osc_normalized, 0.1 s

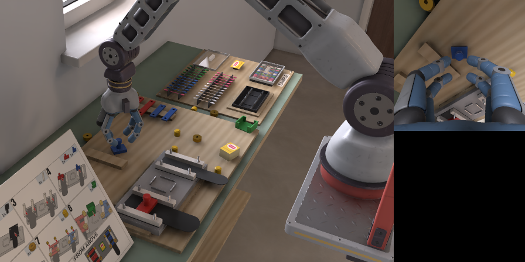R 863 -13 74, 0 0 -100, -64 -77 0, 27, tips 18 -22 146, 18 21 146, -18 21 146, -18 -22 146. Camera 245 1003 899, 30 -77 -56, -91 -40 6

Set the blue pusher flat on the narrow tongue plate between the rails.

[0.001, 0.000, -0.038, 0.000, 0.000, 0.000, 0.62, 0.000, 0.015, 0.000, 0.000, -0.016, 0.000, 0.000, -0.013, 0.002, 0.000, 0.011, 0.001]
